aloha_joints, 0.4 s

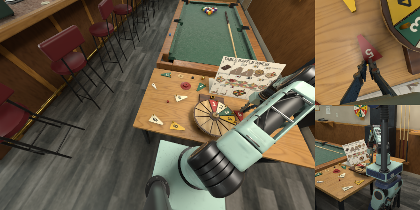R joints 41 67 3 64 -5 50 -32, 516 -405 34, 0 0 -100, 9 100 0, 9. Torso joints 429. Base. Camera -14 151 750, 50 12 -86, 24 -97 0
[0.722, 1.166, 0.059, 1.111, -0.079, 0.868, -0.560, 0.07, 0.429, 0.000, 0.000, 0.000]

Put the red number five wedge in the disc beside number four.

[0.721, 1.151, 0.056, 1.123, -0.074, 0.870, -0.545, 0.00, 0.429, 0.000, 0.000, 0.000]
